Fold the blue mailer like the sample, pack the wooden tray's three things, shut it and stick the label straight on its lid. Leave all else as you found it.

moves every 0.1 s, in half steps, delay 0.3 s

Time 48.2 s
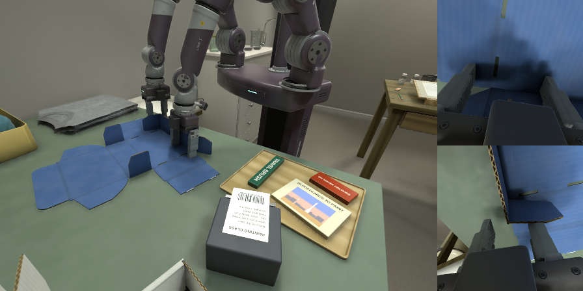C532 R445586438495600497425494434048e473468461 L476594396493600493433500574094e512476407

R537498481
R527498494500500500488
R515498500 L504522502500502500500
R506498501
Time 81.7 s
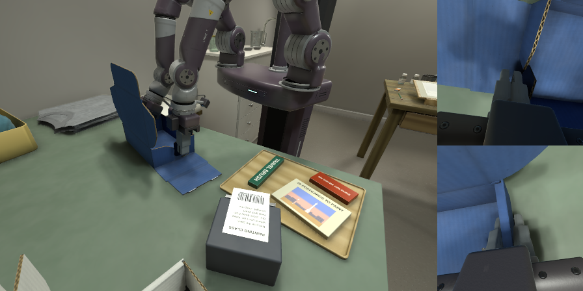C532 R430592419456582462433499575013e468477453 L479588383492600498434496575005e515471398

L545480415522502523500
R498514504 L559488421525502522500
R498508505496502500500 L563494423526500525500
R498502505491502496500 L560502430524500524500
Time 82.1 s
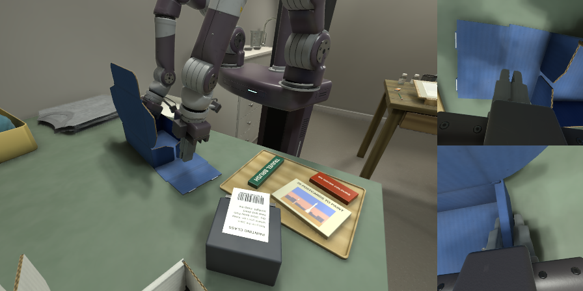C532 R430592419456582462433499575013e468477453 L484583366478597509435478573005e525469387

R497502507488500492500 L541522457516500518500
R495502506484500491500 L519540482508500510500
R494502508484500491500 L506530496504500506500
R495502506488500492500
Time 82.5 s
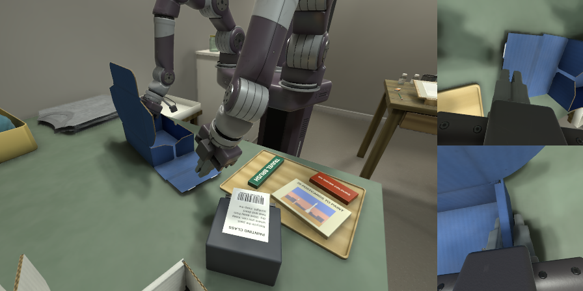C532 R430592419459582460434503575013e468477454 L497583350461588527441454566005e539474372

R496502505493500497500
hold
L499500502
hold
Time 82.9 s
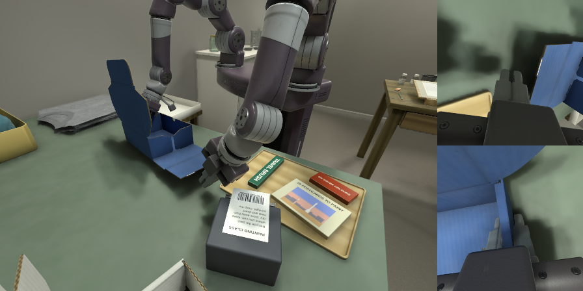C532 R430592420465581453434515574013e464477458 L498588349458586530443449565005e541480366

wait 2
L501498503
L500498504
hold
L501498503
hold
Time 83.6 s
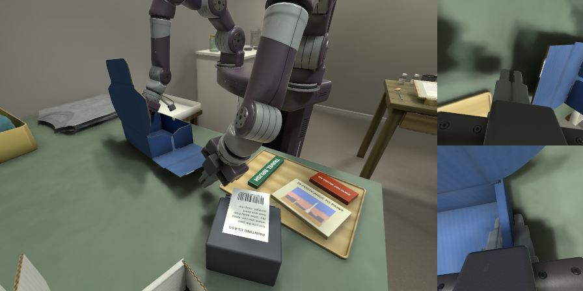C532 R429592420465581453434515574013e464477458 L498588349458586529443450565005e541480367

hold
L484498521
R498502504498500504500 L469498539498498499500
R499502502505500509500 L474494534
R500504500512500516500 L485486519
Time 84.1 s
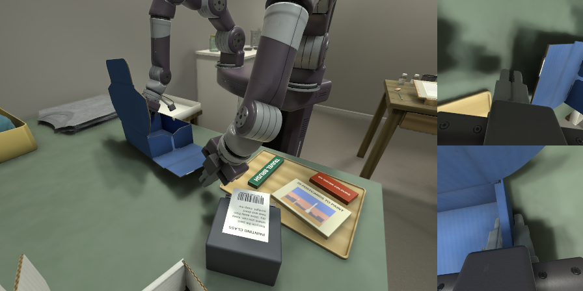C532 R429592420465581453434515574013e464477458 L498588350458586529443450565005e541480367

R502506496514500517500 L492478514
R503508497511500516500e522512486 L491472511
Re514512493 L486460516
L480452524502500501517
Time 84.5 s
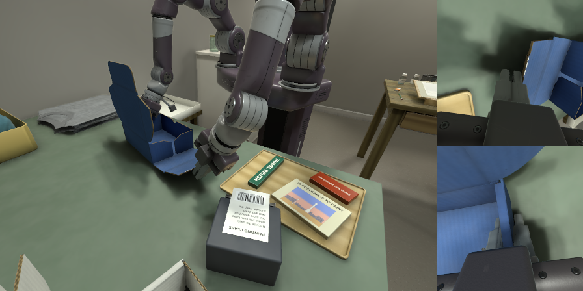C532 R429592420460582459434505575013e466477456 L493586355458586528442451565005e538478371

R498510504498500504500 L476456529503500503500
L475472532506502505533
L469488534508502506500
L466498537508500506520
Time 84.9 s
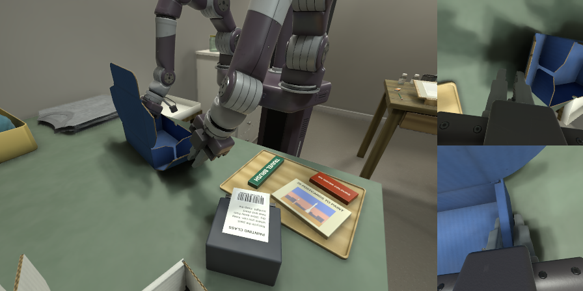C532 R430592419457582462434499575013e469478454 L490577359457586528442450564022e538472376

L469500534506500505500
L473498532505500504504
R497514501 L472502533
R497516501 L471508535
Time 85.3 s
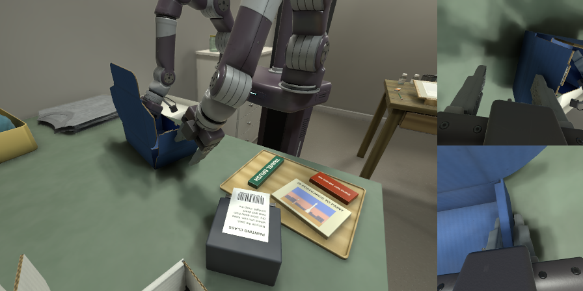C532 R430592419457582463433499575013e469478454 L484575366454583533444445562066e536471379

L473510532
L475508526
L476508524
L475510526500500500493
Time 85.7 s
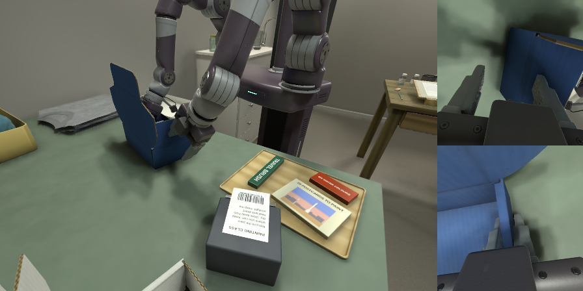C532 R430592419457582463433499575013e469478454 L477576374453582534445443561070e532473382

L472510529
L471510531500500500487
L474510528494500495500
L480514524487500490500
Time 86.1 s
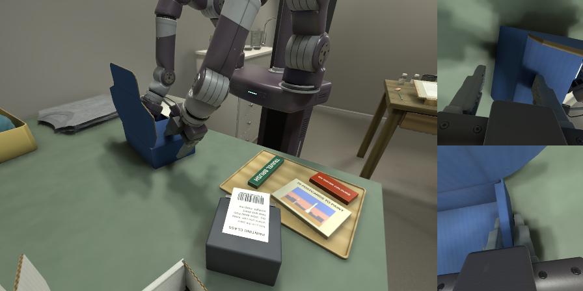C532 R430592419457582463433499575013e469478454 L473578378453582534445443561062e530474384

L488518517480500482500
L494520508474500475496
L497522501469500471500
L498522499468500473500
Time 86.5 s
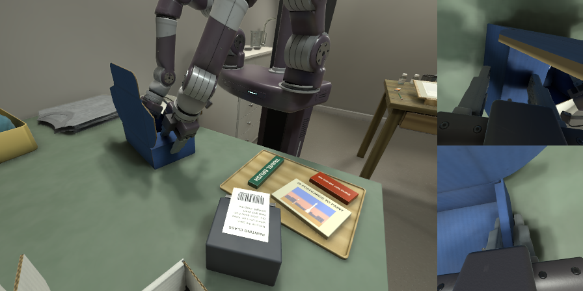C532 R430592419457582463433499575013e469478454 L469581383458586529442450564054e526474388

L498522499470500474500
L501524498470500474496
L505526494470500474500
L509522489470500474495
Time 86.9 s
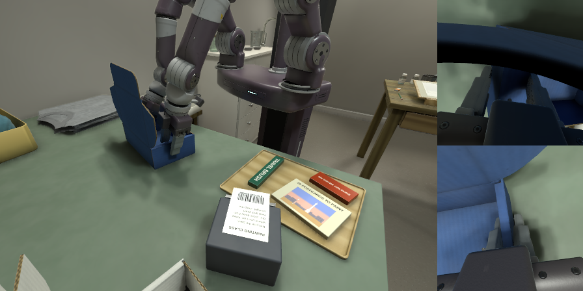C532 R430592419457582463433499575013e469478454 L468585384476596510435476572051e518471394

L511512485474500480500
L511502485479500484460
L511498485487498490460
L512500483494500495490
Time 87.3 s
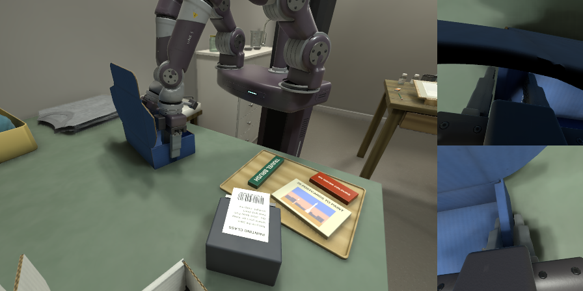C532 R430592419457582463433499575013e469478454 L469589383494599490434503575042e510473400

R499516502 L508502488495500496490
L505498494498500499490
L504498495498500499490
L502498496498500499492
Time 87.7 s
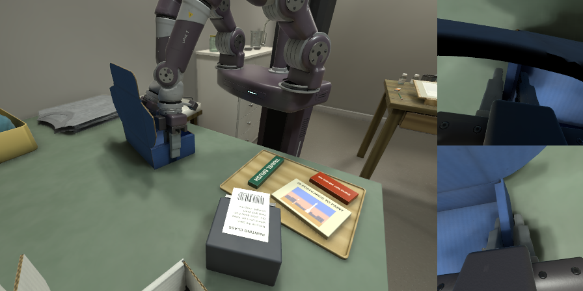C532 R430592419457582463434499575013e469478454 L471589381498599485434510574022e509474402

L502500496496500498493
L502500496497500497493
hold
L503500497
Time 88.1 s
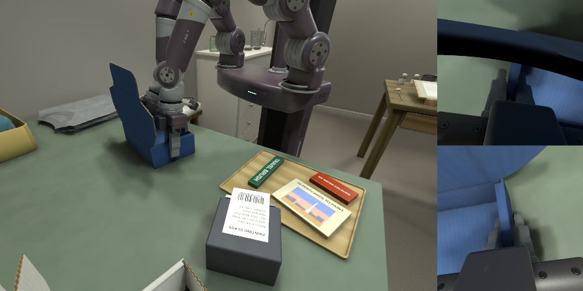C532 R430592419457582462434499575013e469478454 L471589380497599486433509574014e509474401

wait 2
L498504490484502506508
L493504486475504517500
L488502484470504524508
L488506484473502525500
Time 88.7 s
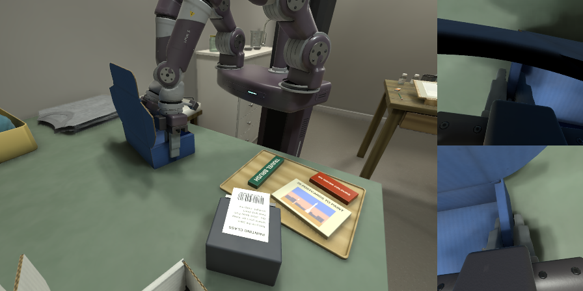C532 R430592419457582462434499575013e469478454 L471589380496599486433508574014e509474401

L486506483473504525508
L486506483473504525500
L488506484473502525500
L487506485474502523500
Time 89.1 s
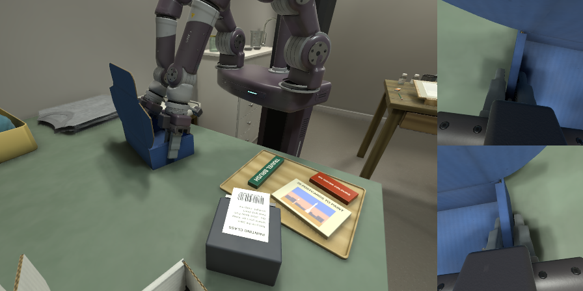C532 R430592419456582463435499576013e469478454 L469589378481594471434510575017e514475405

L492506490482500516500
hold
hold
hold
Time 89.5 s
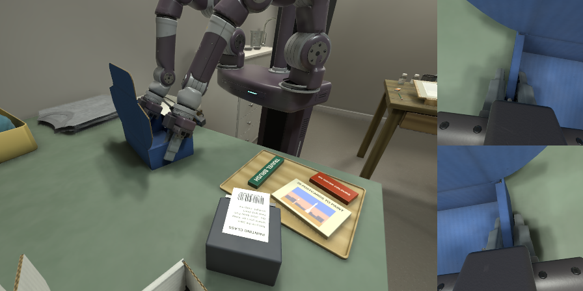C532 R430592419456582464435499576013e469478454 L467590376463583457435510575017e526485410

L498504495496498498505
L499504493
hold
L501508494494496495500
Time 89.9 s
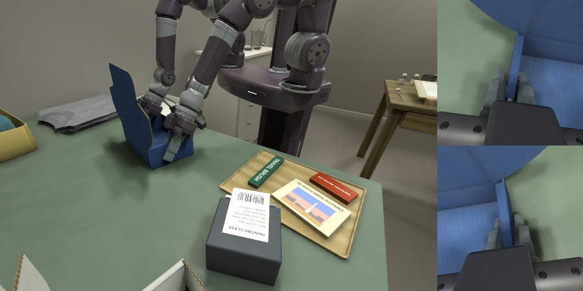C532 R430592419456582464435499576013e469478454 L466590376461580455435510575017e527486411

L501514492492496494500
L501522492492498494500
L501528492492496494500
L501534492490496493500
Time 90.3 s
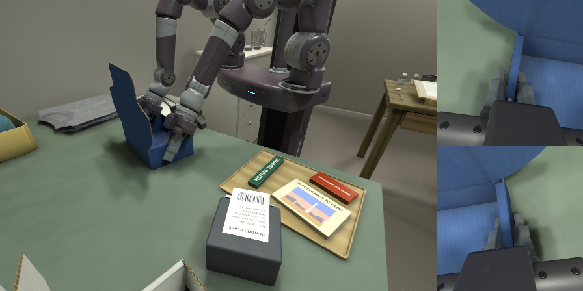C532 R430592419456582464435499576013e469478454 L466590376461580455435510575017e527486411

L501534492488496492505
L501534492486496492500
hold
L503530493490494493505
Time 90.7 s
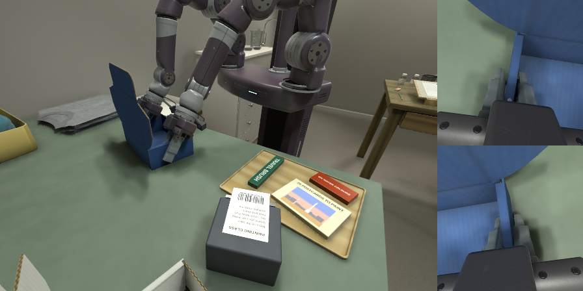C532 R430592419456582464435499576013e469478454 L466591376461579454436512575018e527488411

L502526495495494496500
L502518496503494499500
L503510499511494500500
L501504503513496501500
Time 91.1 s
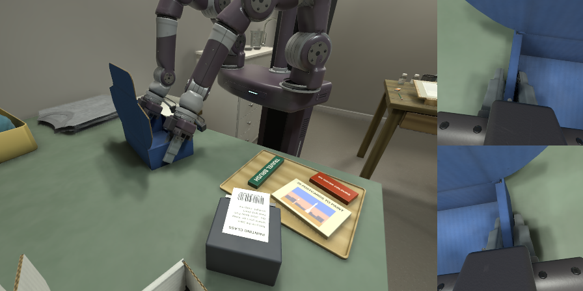C532 R430592419456582464435499576013e469478454 L466591376462579452436515576019e526488411

L501502503509498500505
L500500500503500499505
hold
L499500497497498497505
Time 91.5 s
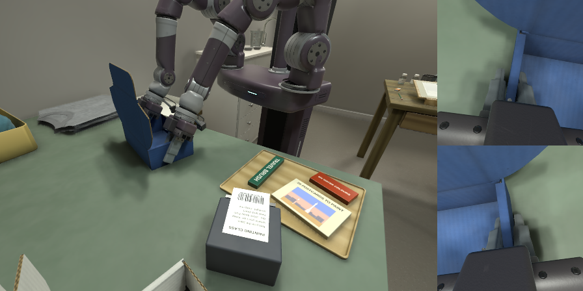C532 R430592419456582464435499576013e469478454 L466591376461582458434507575016e527487410

hold
hold
R502506505496498498517 L496498498506500501515
R506494507499500493519 L494492499513502501517
R508476510506500487500 L501476503517502492500
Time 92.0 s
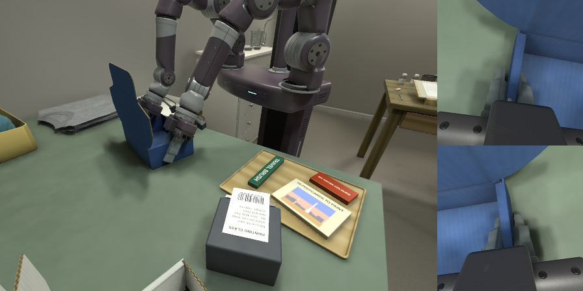C532 R430592419456582463435499576013e469478454 L466591376460582459435506575015e528487410

R510456511514500484500 L510458507516500483500
R513450515516500483500 L515452511516498479500
R513454510514500484500 L514458508515498481500
R509462509514498484500 L512464508514500482500
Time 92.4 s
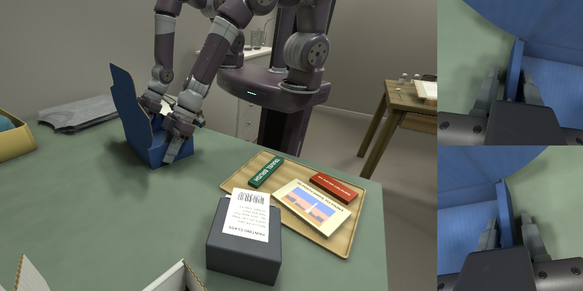C532 R431590420461585465435502576032e470475456 L465589376461586467436500577032e527482408

R510462507514498484503 L513464506514500484503
R508464510512500488507 L516468509510500487500
R508468517508500493500 L520470513506502492500
R502470534506500496509 L534470517502504495503
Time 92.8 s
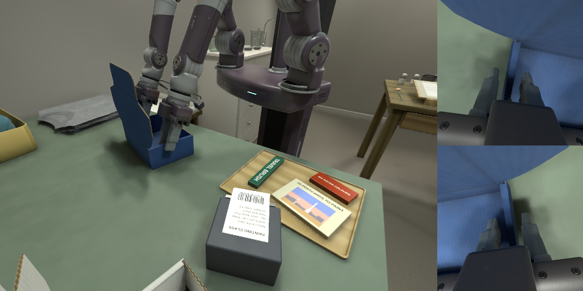C532 R433581422472592474435501576032e474466459 L467580378473593477435500576032e517465403

R495470561509500495500 L560474523502508495500
R487474582512500492507 L584480529503510493503
R484480594514500489500 L600490532503514488500
R482486588511500490500 L608496533503516488500
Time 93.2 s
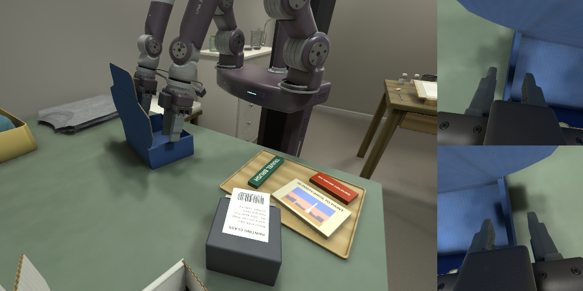C532 R434574426478596480435501576048e476461463 L472573380479596481437501577038e519458404

R487490569510502492500 L612498535505514489500
R492494542507502494500 L610500534505514489504e552480512
Re491496505 L611502532506512487500e553484513
R500498504 L605504521506506487500e550490505
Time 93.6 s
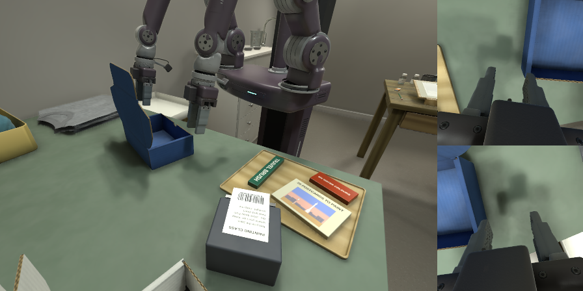C532 R431570444485598488435499576055e475456472 L491570387483597485445503583041e529450406

Re496500498 L594510496507496490500e535498490
Re498502499 L586518470507484490500e521506468
Re496500498 L577522445509472491500e511512446
L571526429509466491500e507516431
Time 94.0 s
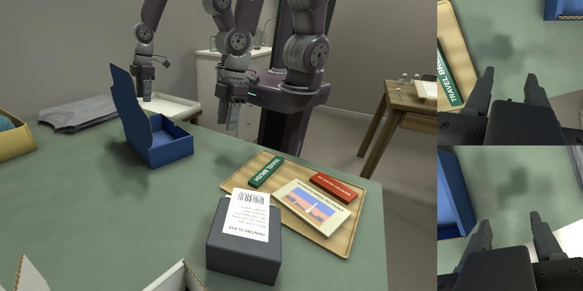C532 R430569449487599490435499576055e474456475 L516570392490599490451504587045e543447407

Re496500498 L567526423508464493500e517522427
Re496500498 L561526427507468494500e526528433
L555534437506474496500e523534434
L539540452503480497500
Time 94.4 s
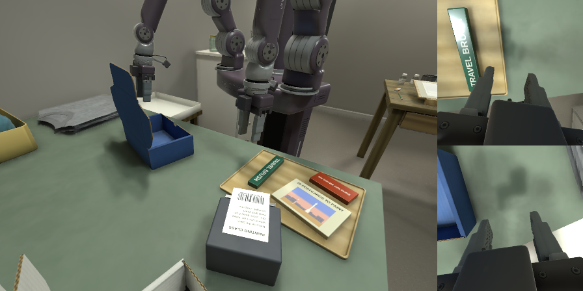C532 R430569449487599491435499576055e473456474 L531575381497600496435502576045e545450393

L523542473
L509530489500496500500
R501500503 L502514496
hold
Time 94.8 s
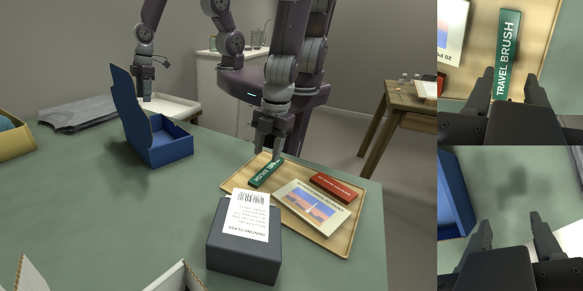C532 R430569449487599491435499576055e473455474 L541583369500600500423500564045e547458380

hold
L502498501
hold
hold
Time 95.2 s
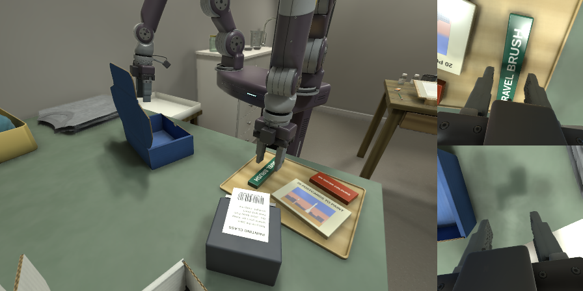C532 R430569449487599491435499576055e473455474 L541587368500600500423500563045e546460378

L494512495
L490526489
L493534492
Re502500501 L497530497e480528467
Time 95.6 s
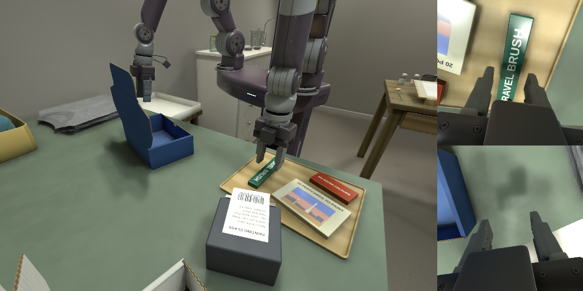C532 R430569449487599491435499576055e473455474 L541587368500600500423500563045e546461377

L500518500
L502508501
hold
L501500503
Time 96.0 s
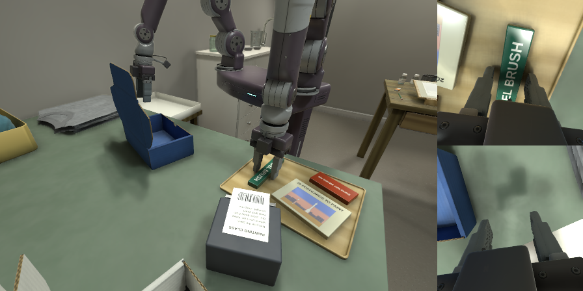C532 R430569449487599491435499576055e474456474 L540594366500600500422500563045e542466371

L501500503500498500497
hold
L502498501500500500497
hold
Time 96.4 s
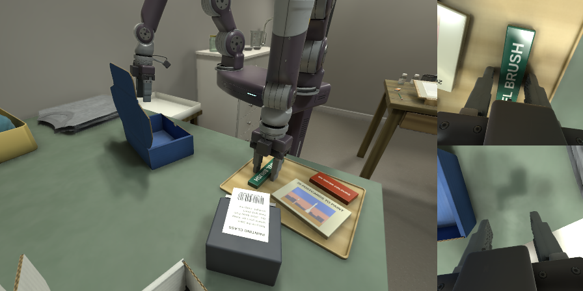C532 R430569449487599491435499576055e474456474 L540594366500600500422500563042e542467371

L502498501500500500497
hold
L499498502500500500497
hold
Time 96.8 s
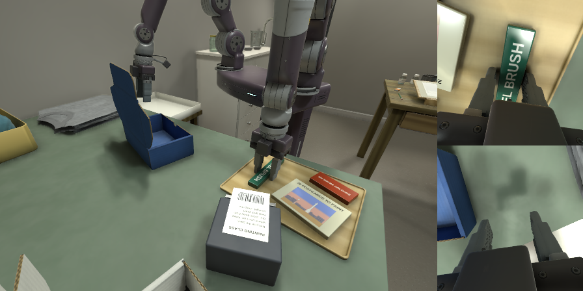C532 R430569449487599491435499576055e473456474 L540594366500600500422500563036e542467371

L502498501500500500497
hold
L502500501500500500497
hold
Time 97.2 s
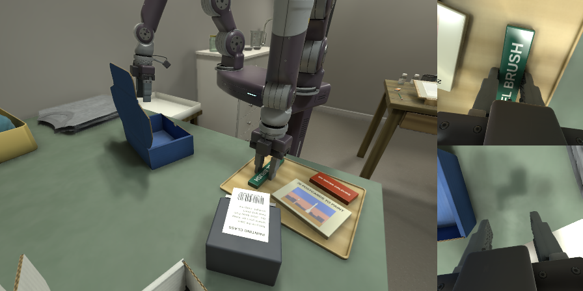C532 R430569449487599491435499576055e473456474 L540594366500600500422500563030e542467371

L499498502
L499488502
L501472503
L502444501
Re498500499 L504428502e536444567
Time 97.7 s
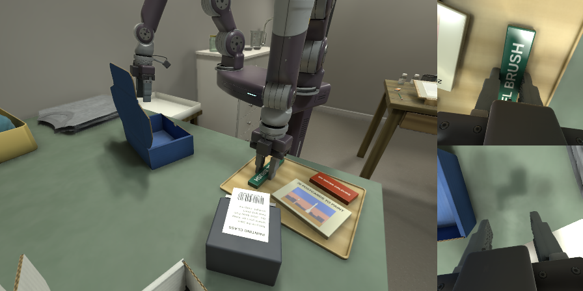C532 R430569449487599491435499576055e473456474 L540594366500600500422500563030e542467371

L501448503
L501480503
L500496500500500500500
hold
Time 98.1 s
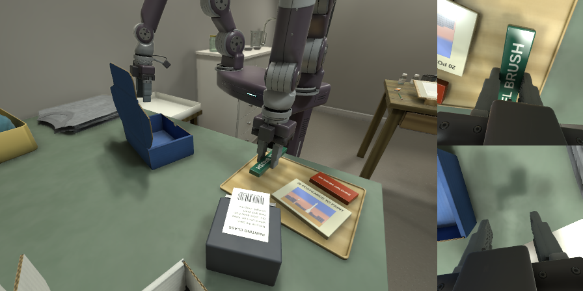C532 R430569449487599491435499576055e473455474 L540582366500600500422500563030e547458379

hold
L499490506500504500500
L495480511500508500500
L487476520500518500500
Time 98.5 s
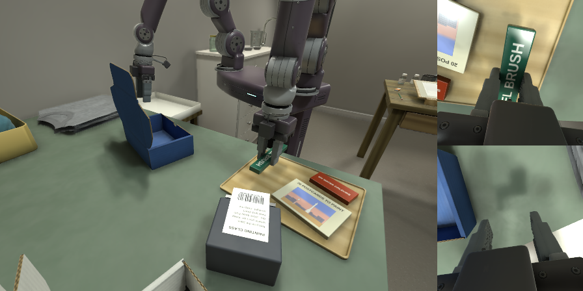C532 R430569449487599491435499576055e473456474 L540582366500600500422500563030e548456382

L478478530500526500500
L471482535500532500500
L469486539500534500500
Re498500499 L469486539502536501500e492494538
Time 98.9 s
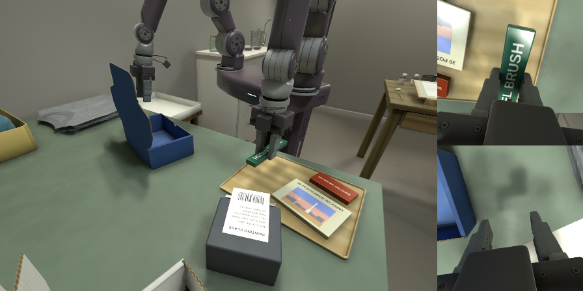C532 R430569449487599491435499576055e473455474 L538578369500600500428500570030e548454386

L469486539502536501500
L469486539502538501500
L469486539500538500500
L469486539500536500500
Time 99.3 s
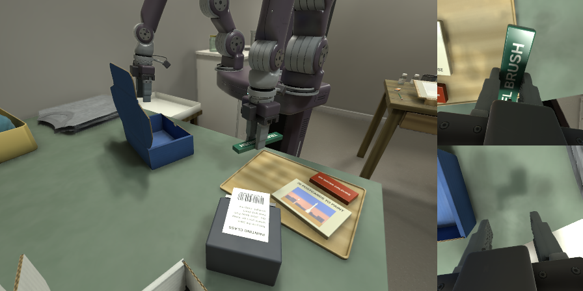C532 R430569449487599491435499576055e473455474 L530575378501600500451500587030e546451395

L469486539502536501500
L469486539502536501500
L468488538501538503500
L462488536501538503500
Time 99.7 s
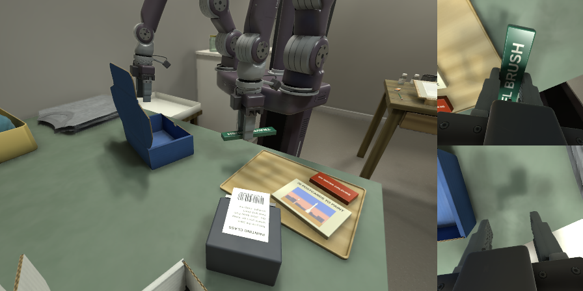C532 R430569449487599491435499576055e473455474 L523572386501600500477501597030e544449402

L453490532502538501500
L443494525502536501500
L436498522502536501500
L432498520502534501500
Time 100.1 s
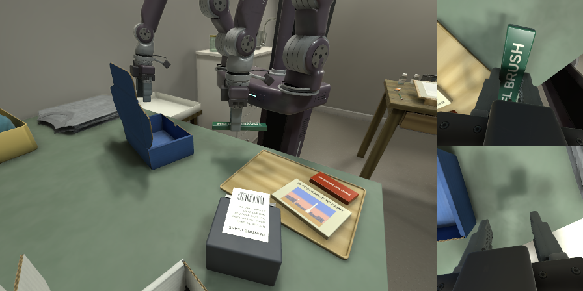C532 R430569449487599491435499576055e473455474 L517570393500600499501501600030e543449406

L428498518502534501500
L428498518499532502500
L428500518499532502500
L430498519502530501500
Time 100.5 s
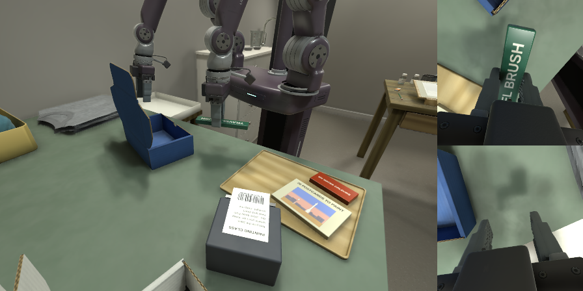C532 R430569449487599491435499576055e473455474 L501569398501600500530500596030e534451409

L431498517502528501500
L429498516501528503500
L431500517501526503500
L431498517499524502500
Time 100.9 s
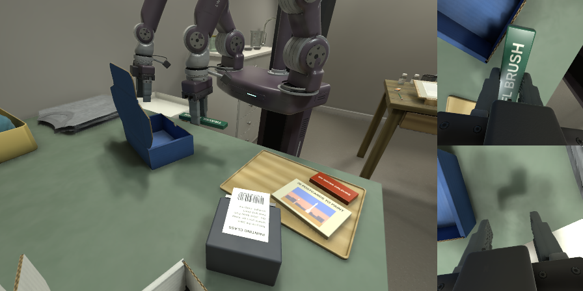C532 R430569449487599491435499576055e473455474 L488569401501600500548499588030e528454410

L431498517499526502500
L431498517501526503500
L434502516502522501500
L443518514500518500500
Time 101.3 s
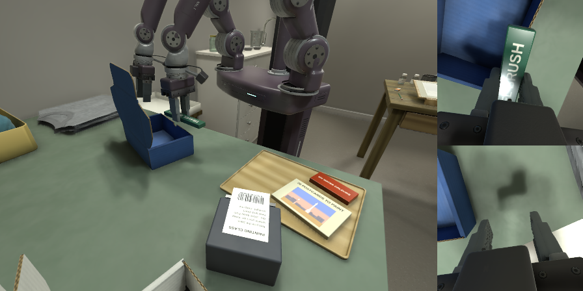C532 R430569449487599491435499576055e473455474 L471569405501600500566500575030e518461413

L458540512499514502500
L475570506501508503500
L493590501501504503500
L501588498
